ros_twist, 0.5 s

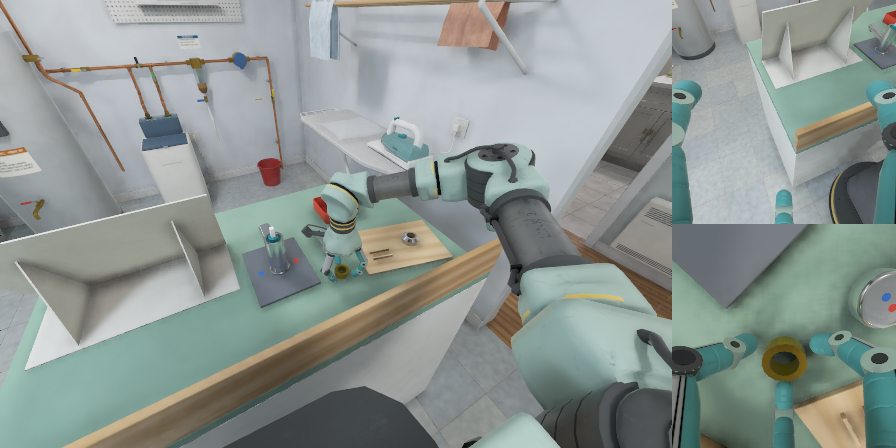R 526 -247 20, 0 0 -100, 37 -93 0, 52, tips 0 -34 146, 29 17 147, -29 17 147. L 212 501 330, 82 -26 -51, -4 -92 40, 142, tips 0 82 147, 71 -41 147, -71 -41 147. Base. Head -25 39. Camera 103 -35 556, 71 -33 -63, -42 -91 0

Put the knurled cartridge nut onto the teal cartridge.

right_twist: {linear: {x: 0.000, y: 0.000, z: 0.000}, angular: {x: 0.00, y: 0.00, z: 0.00}}
right_gripper: {position: 0.021}
right_thumb: {thumb_x: 0.000, thumb_y: 0.025, thumb_z: 0.000}
right_index: {index_x: -0.023, index_y: -0.014, index_z: 0.000}
right_middle: {middle_x: 0.025, middle_y: -0.014, middle_z: 0.000}
left_twist: {linear: {x: 0.000, y: 0.000, z: 0.000}, angular: {x: 0.00, y: 0.00, z: 0.00}}
left_gripper: {position: 0.142}
left_thumb: {thumb_x: 0.000, thumb_y: 0.000, thumb_z: 0.000}
left_index: {index_x: 0.000, index_y: 0.000, index_z: 0.000}
left_middle: {middle_x: 0.000, middle_y: 0.000, middle_z: 0.000}
cmd_vel: {linear: {x: 0.000, y: 0.000}, angular: {z: 0.000}}
head: {pan: 0.00, tilt: 0.00}
